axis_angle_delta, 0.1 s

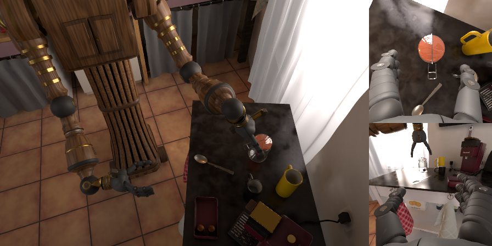R 608 56 968, 19 98 5, 98 -19 5, 108, tips 0 -63 145, 23 62 147, 0 62 147, -23 62 147. L 620 502 1043, 7 50 -86, 99 -10 2, 126, tips 0 75 145, 23 -74 147, 0 -74 147, -23 -74 147. Camera 1067 69 1870, -58 18 -79, 32 95 -2

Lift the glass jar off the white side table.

right thumb: 0.0 0.0 0.0; index: 0.0 0.0 -0.1; middle: 0.0 0.0 -0.1; ring: 0.0 0.0 -0.1
left position: 0.1 0.9 -1.4; gripper: 11.7; thumb: 0.0 -0.9 0.1; index: 0.0 0.6 0.0; middle: 0.0 0.7 0.1; ring: 0.0 0.6 0.0
